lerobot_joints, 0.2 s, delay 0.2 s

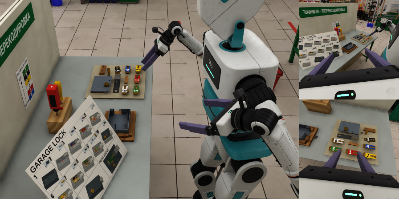R joints -23 35 52 141 -123 96 8, 348 -448 112, 62 -4 -78, -12 -99 -4, 66. L joints -28 51 80 143 -49 81 -10, 274 247 319, 53 -75 -41, -78 -62 13, 128. Torso joints 388. Base. Camera 573 1113 1043, -13 -80 -59, -99 16 0
{"right_j1.pos": -22.7, "right_j2.pos": 34.6, "right_j3.pos": 51.7, "right_j4.pos": 141.1, "right_j5.pos": -123.0, "right_j6.pos": 96.3, "right_j7.pos": 8.5, "right_grip.pos": 52, "left_j1.pos": -28.4, "left_j2.pos": 50.8, "left_j3.pos": 79.6, "left_j4.pos": 143.0, "left_j5.pos": -49.1, "left_j6.pos": 81.3, "left_j7.pos": -10.3, "left_grip.pos": 100, "t1.pos": 387.9, "forward.pos": 0.0, "left.pos": 0.0, "turn_left.pos": 0.0}

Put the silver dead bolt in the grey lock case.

{"right_j1.pos": -23.3, "right_j2.pos": 35.9, "right_j3.pos": 50.3, "right_j4.pos": 140.2, "right_j5.pos": -127.0, "right_j6.pos": 97.1, "right_j7.pos": 10.6, "right_grip.pos": 52, "left_j1.pos": -28.4, "left_j2.pos": 50.8, "left_j3.pos": 79.6, "left_j4.pos": 143.0, "left_j5.pos": -49.1, "left_j6.pos": 81.3, "left_j7.pos": -10.3, "left_grip.pos": 100, "t1.pos": 388.0, "forward.pos": 0.0, "left.pos": 0.0, "turn_left.pos": 0.0}
